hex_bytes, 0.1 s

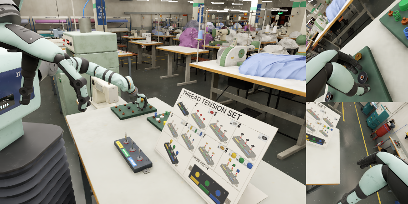R -154 111 293, 0 100 0, 99 0 -15, 81, tips 13 -10 103, 18 89 104, 3 90 105. L -74 499 1173, 2 100 2, -71 3 -71, 33, tips 13 -16 105, 20 -62 106, 5 -62 106. Base. Camera 1336, 0 37 93, 100 1 0

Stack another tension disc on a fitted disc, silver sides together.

80080080080080080000080080080080080080080080080080080080080080080094D800800800800800800800800800800800800
